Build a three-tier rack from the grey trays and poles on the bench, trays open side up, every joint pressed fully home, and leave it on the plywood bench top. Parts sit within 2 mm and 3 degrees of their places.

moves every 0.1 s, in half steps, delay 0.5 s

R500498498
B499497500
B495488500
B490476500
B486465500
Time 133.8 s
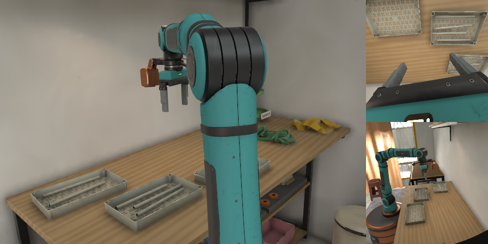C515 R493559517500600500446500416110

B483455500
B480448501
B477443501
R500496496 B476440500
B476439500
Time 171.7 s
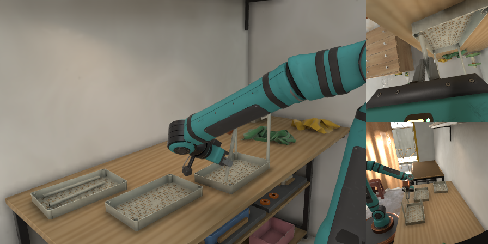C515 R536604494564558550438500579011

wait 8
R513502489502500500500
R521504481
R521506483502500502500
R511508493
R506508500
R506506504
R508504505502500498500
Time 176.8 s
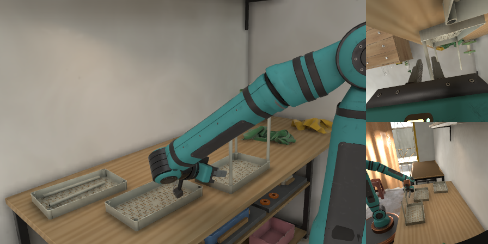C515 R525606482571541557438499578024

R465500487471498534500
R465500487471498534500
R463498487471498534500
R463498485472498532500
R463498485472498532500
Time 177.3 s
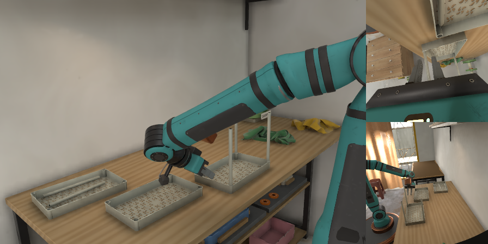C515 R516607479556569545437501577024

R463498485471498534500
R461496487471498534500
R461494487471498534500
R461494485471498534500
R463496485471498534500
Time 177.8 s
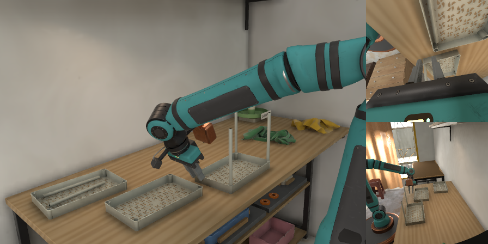C515 R508607476535590527435502576024

R463494485471498534500
R463492485471498534500
R463490485472498532500
R463490485472498532500
R461490485471498534500
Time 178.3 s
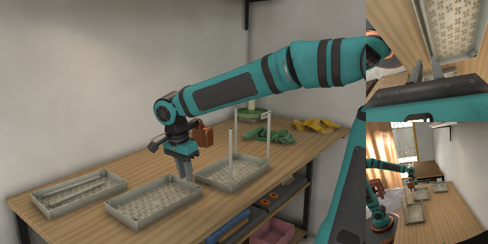C515 R498606473509599505433502575024

R463490485471498534500
R465490485472498532500
R467490488474498530500
R473490490480498525500
R480492493485500517500
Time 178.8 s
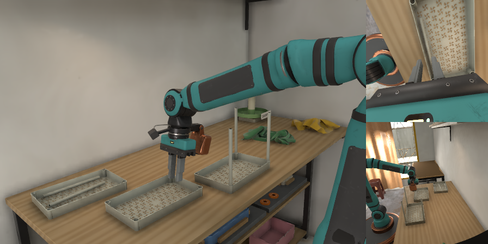C515 R489605470483597482432501573024

R490494495491500509500
hold
hold
hold
hold
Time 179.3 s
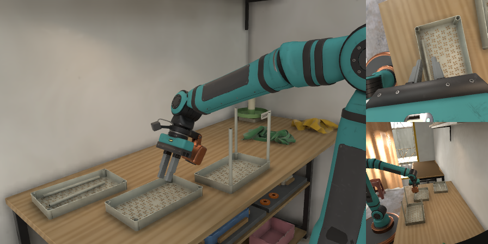C515 R482603467464586465430500572024

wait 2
R498516494504500496500
R495536490511500491500
R487562483517500483500
R485578481522500479500
R487582483517500481500
R493572489511500489500
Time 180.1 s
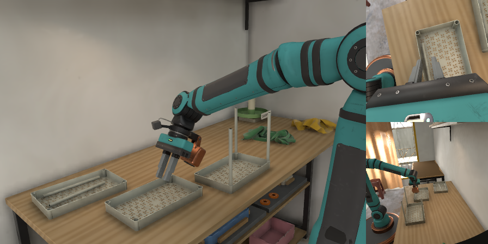C515 R481604467462585464430500572024

R498552494
R500534498
R498516502
R493506508
R487502513
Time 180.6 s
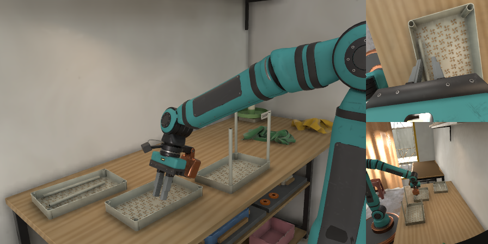C515 R478620464474593475430500572024

R485502517
R487502515
R489500511
R493494508502500500500
R500486500
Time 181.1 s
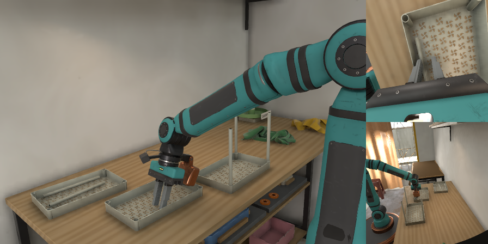C515 R477625465475593475430500572024

R515484483
R530486470
R526492472
hold
hold
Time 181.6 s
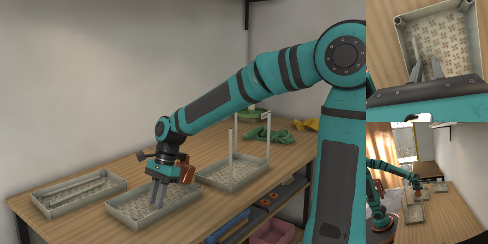C515 R475624468475594475430500572024

R502498500
hold
hold
hold
hold
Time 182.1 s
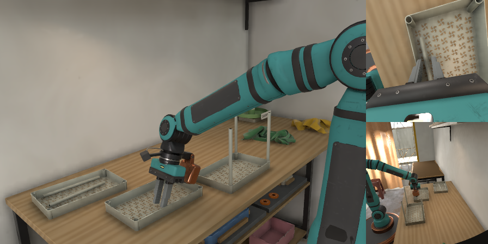C515 R479623463475594476431500572024

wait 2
R502502496500500500497
R504504494
R504504494
R502502498
R500510500
R500518500
R498516502
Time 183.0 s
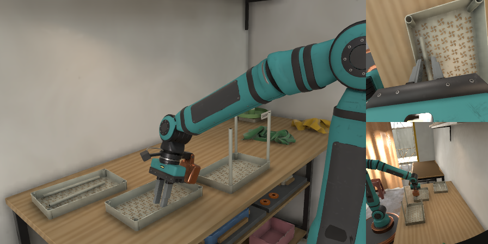C515 R479623463475594476430500572021

R496506506
R496504506
R498504504
R500504500
hold
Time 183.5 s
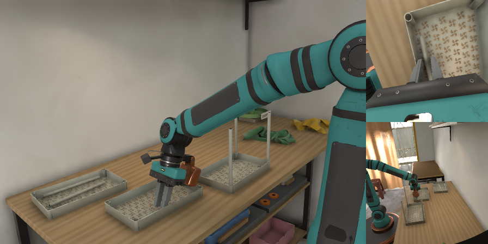C515 R479625463475594476430500572021

hold
R500498500500500500479
hold
hold
hold
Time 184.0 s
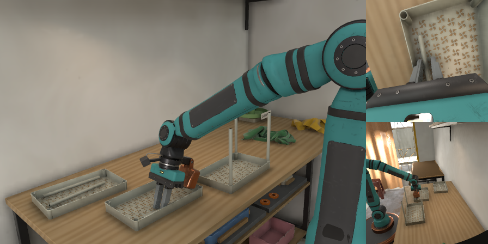C515 R478627464475594476430500572021

R502498498
hold
hold
hold
R500480498
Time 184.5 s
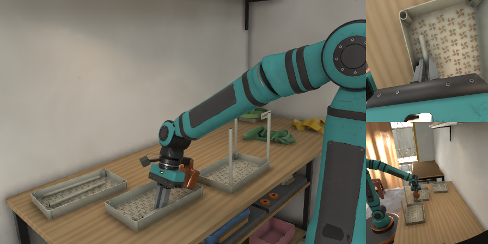C515 R478627464475594476430500572011

R502458500
R504426504502500498500
R509406515504500496500
R521410544511502487500
R537430575520502477500
R545452596526502470500
R547464598529502466500
R545472594531504466500
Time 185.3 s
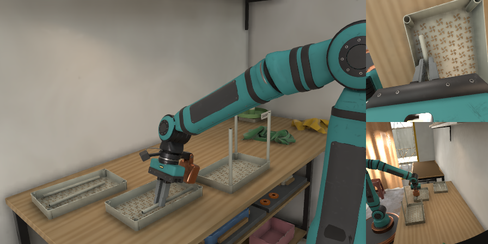C515 R478618465475594476431500572011

R544476587531504466500
R542480581531502466500
R541484575529502464500
R537488569531502466500
R533490565531504466500
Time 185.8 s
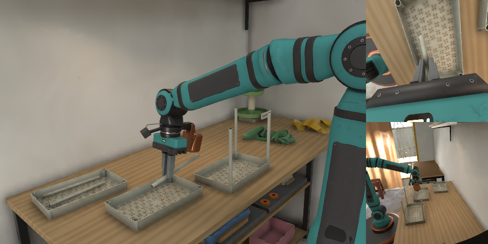C515 R487605482494600493432501573011

R530492556531504466500
R526494552531502466500
R525492546531502466500
R523492540531502466500
R520492533529502466500
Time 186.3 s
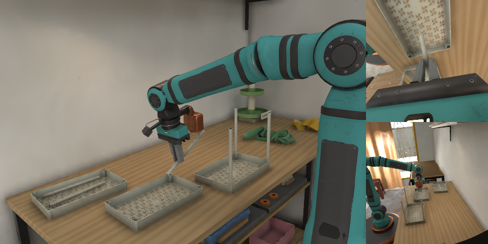C515 R496601500520597516434502575011

R518490527529502466500
R517488519529504466500
R515488515528504468500
R517502515522502476500
R521518518513500485500
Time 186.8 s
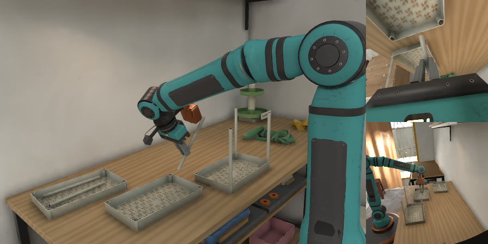C515 R501599512545582536436501577011

R525532518507500492500
R525532516
R515522509
hold
hold
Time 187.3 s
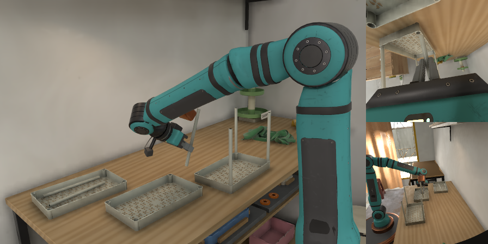C515 R505598516563560549438500578011

hold
hold
hold
hold
hold
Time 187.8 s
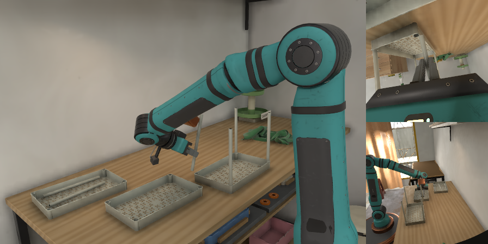C515 R509604519564558550438500578011

hold
R513500491
R521502483
R521506485
R511508493
R506508500
R506506502
R508504503500500498500
R506502502502500496500
R500500498509500489500
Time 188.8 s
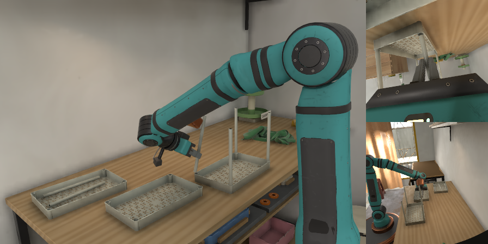C515 R512605517564558551438500578011

R494500494513500483500
R489502489518500477500
R489502489518500477500
R491500491513500485500
R496498496507500492500
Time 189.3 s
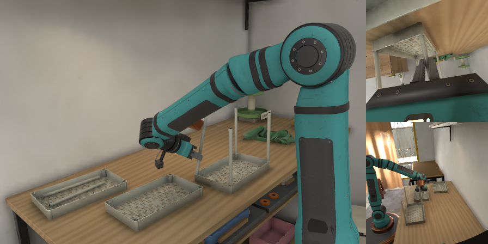C515 R513606518566555551438500579011

hold
hold
hold
R500504496502500498500
R498510496504500494500
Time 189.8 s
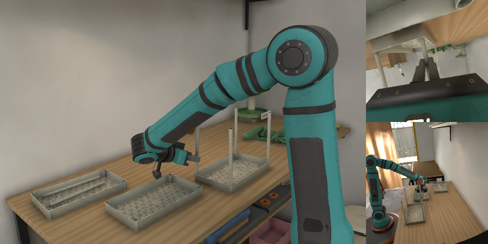C515 R510607516572540557438500578011

R498512496
R500512498
hold
hold
hold
R502502498500500500500
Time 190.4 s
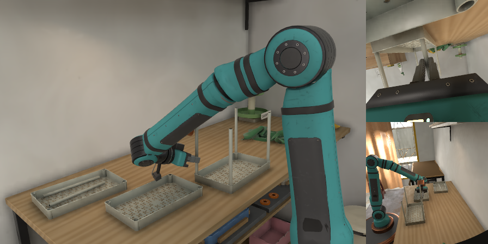C515 R510608516573537558438500578011

hold
R500500498500500498513
hold
hold
R502496498
hold
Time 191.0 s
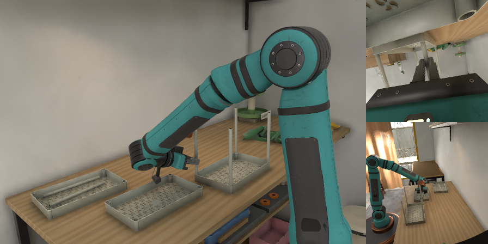C515 R510609516573535558438500578011

hold
hold
hold
hold
R489494489
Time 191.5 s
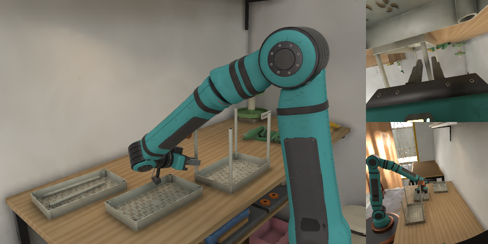C515 R510609516574535558438501578024

R474488476
R449480458
R430476445498500504503
R410480439491498511500
R398490437482496521500
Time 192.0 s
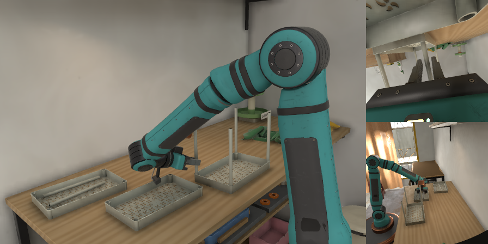C515 R509609515574535558438501578024

R390496438478496526500
R388498438474494530500
R386498438474494530500
R388498436474494530500
R386498436474494530500
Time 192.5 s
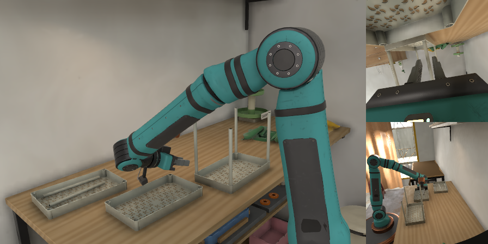C515 R495605505572540557437501578027

R386498438474494530500
R390498440474494530500
R398498443476496528500
R419496452480496523500
R442496466487496517500
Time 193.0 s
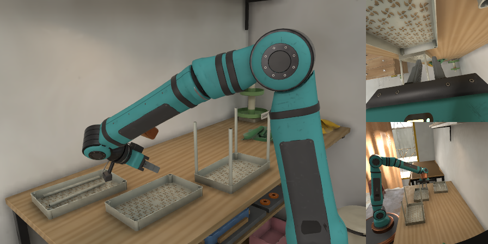C515 R469605490557565550434501575027

R469498482491498509500
hold
R498498500
R502498500500500502500
hold
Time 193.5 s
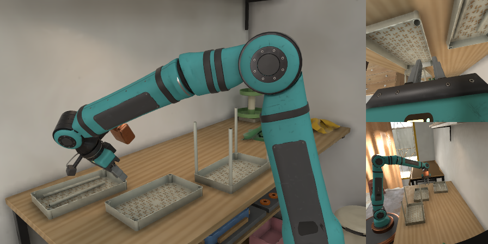C515 R446605478541582539431501572027

R502498500
hold
hold
hold
R502496502
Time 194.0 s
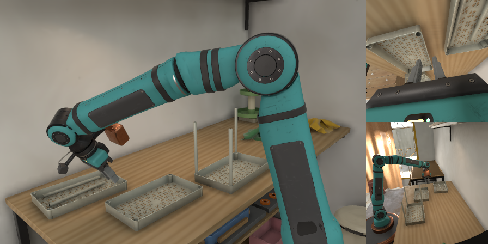C515 R443605476538585537430500572027

hold
hold
hold
hold
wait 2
R513504511
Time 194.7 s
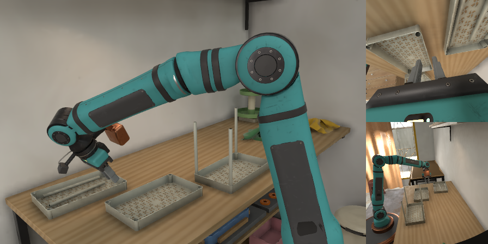C515 R443605476538585537430500572027

R528514524
R549526544
R562536557
R566544561
R560550556
R549552546
R538550535
R526546524
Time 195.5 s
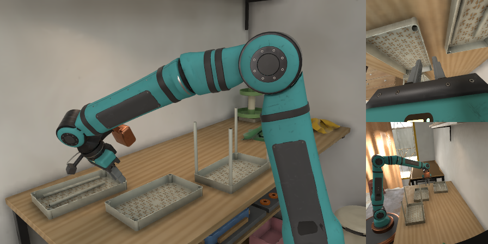C515 R450610483538585537430500572027

R519538515
R511524509
hold
hold
hold
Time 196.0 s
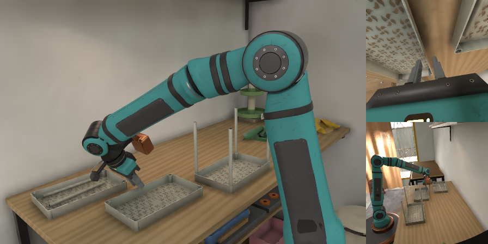C515 R460622493538585537430500572027

R502498500500500500473
hold
hold
hold
hold
hold
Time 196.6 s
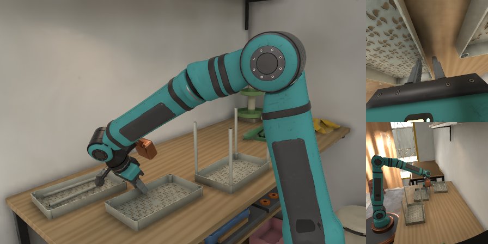C515 R462625495538585537430500572027

hold
hold
R500498496
hold
hold
R502498500
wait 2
R502480500
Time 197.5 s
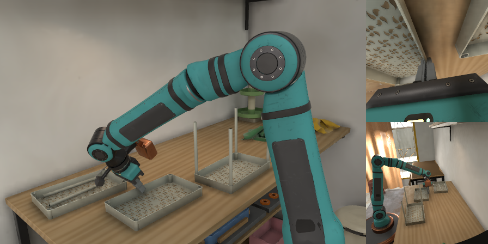C515 R462625494538585537430500572002

R502460498
R506428494
R511406489
R524392478
R535390466
R541390459500498500500
R545390459
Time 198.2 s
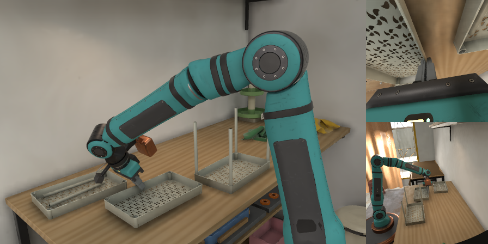C515 R462619494538585537430500572002

R545390461
R549390465500498498500
R552390474
R559392482500498500500
R568398499498498500500
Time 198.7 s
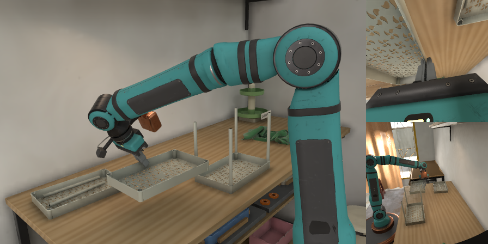C515 R469594487537585538429499571002

R579410516
R588428536500498498500
R594448553
R598468565502498500500
R599484571500498500500
